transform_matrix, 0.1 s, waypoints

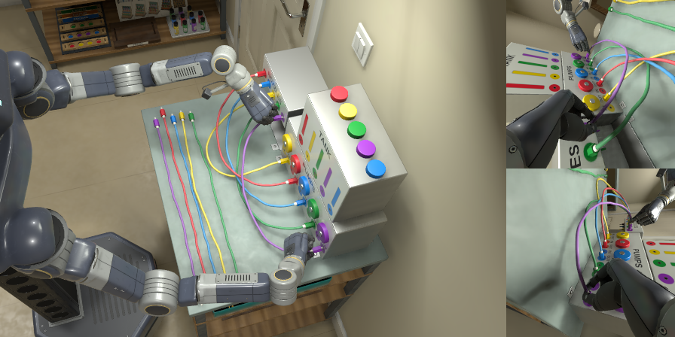R 702 -275 907, 71 -1 -70, 1 100 0, 0, tips 15 38 125, 18 56 127, 7 45 63, -10 43 56, -22 41 51. L 704 126 1009, 56 6 -83, -10 100 1, 0, tips 12 -40 125, 19 -54 126, 7 -45 63, -10 -43 56, -22 -42 51. Base. Camera 331 -653 2194, 20 46 -87, 95 -30 6
right matrix: -0.701 0.012 0.713 0.702 0.011 1.000 -0.006 -0.275 -0.713 0.004 -0.701 0.907; gripper: 0.000; thumb: 0.015 0.038 0.125; index: 0.018 0.056 0.127; middle: 0.007 0.045 0.063; ring: -0.010 0.043 0.056; little: -0.022 0.041 0.051
left matrix: -0.824 -0.098 0.558 0.704 -0.074 0.995 0.064 0.126 -0.562 0.011 -0.827 1.009; gripper: 0.000; thumb: 0.012 -0.040 0.125; index: 0.019 -0.054 0.126; middle: 0.007 -0.045 0.063; ring: -0.010 -0.043 0.056; little: -0.022 -0.042 0.051
base: 0.000 0.000 0.000

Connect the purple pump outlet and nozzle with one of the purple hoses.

right matrix: -0.699 0.013 0.715 0.707 0.012 1.000 -0.008 -0.275 -0.715 0.003 -0.699 0.906; thumb: 0.017 0.064 0.114; index: 0.021 0.030 0.115; ring: -0.010 0.043 0.057; little: -0.021 0.042 0.051
left matrix: -0.820 -0.099 0.563 0.708 -0.075 0.995 0.066 0.126 -0.567 0.011 -0.824 1.008; thumb: 0.018 -0.065 0.114; index: 0.021 -0.029 0.114; middle: 0.007 -0.045 0.064
base: 0.001 0.000 -0.001
